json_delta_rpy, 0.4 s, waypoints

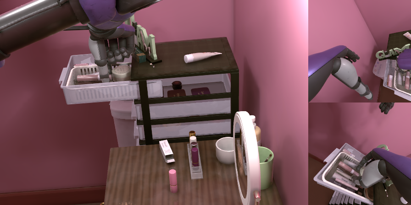R 715 -151 57, 4 4 -100, 76 64 6, 9, tips 36 52 218, 37 113 220, 10 62 126, -16 58 117, -34 58 110. L 760 83 343, 0 0 -100, -100 0 0, 168, tips 26 19 216, 37 -182 218, 7 -183 219, -22 -184 213, -49 -181 180. Camera -172 -1313 765, 59 63 -50, 70 -71 -9

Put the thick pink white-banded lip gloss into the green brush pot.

{"right": {"position": {"x": 0.3, "y": 0.0, "z": -0.1}, "grip": 0.00, "thumb": {"thumb_x": 0.0, "thumb_y": 11.8, "thumb_z": 0.1}, "index": {"index_x": 1.0, "index_y": -9.0, "index_z": -1.0}, "middle": {"middle_x": 0.0, "middle_y": -0.3, "middle_z": 0.5}, "ring": {"ring_x": -0.5, "ring_y": -0.2, "ring_z": 0.4}, "little": {"little_x": 1.9, "little_y": 0.4, "little_z": -0.6}}, "left": {"position": {"x": 0.3, "y": 0.1, "z": -0.4}}}
